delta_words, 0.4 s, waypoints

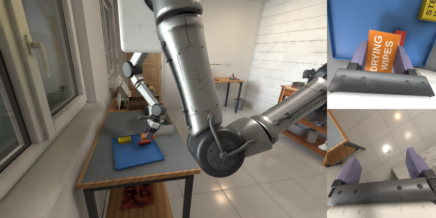R 437 193 458, 21 79 58, 97 -11 -20, 94. L -92 497 859, -40 91 -13, -32 0 95, 54. Base. Camera 605, 1 35 94, 100 -2 0

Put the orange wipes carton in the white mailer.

R right 0 L right 97 up 18 away 83 cw 4 close 3 B500500500
